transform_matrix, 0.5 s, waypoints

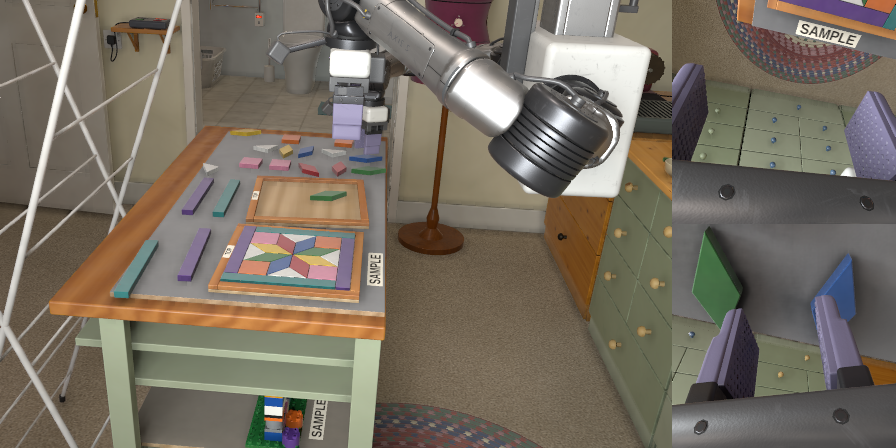R 361 -257 920, 0 1 -100, 41 -91 -1, 41. L 419 368 1156, 0 0 -100, 0 -100 0, 94. Base. Camera 430 1311 1419, 0 -91 -41, -100 -2 5
right matrix: 0.911 0.412 0.003 0.361 0.412 -0.911 0.007 -0.257 0.005 -0.006 -1.000 0.920; gripper: 0.041
left matrix: 1.000 0.001 0.000 0.419 0.001 -1.000 -0.001 0.368 0.000 0.001 -1.000 1.156; gripper: 0.094
base: 0.000 0.000 0.000

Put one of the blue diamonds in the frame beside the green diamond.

right matrix: 0.860 0.511 0.005 0.347 0.511 -0.860 0.002 -0.304 0.005 0.001 -1.000 0.906
left matrix: 1.000 0.001 -0.001 0.419 0.001 -1.000 0.000 0.369 -0.001 0.000 -1.000 1.156
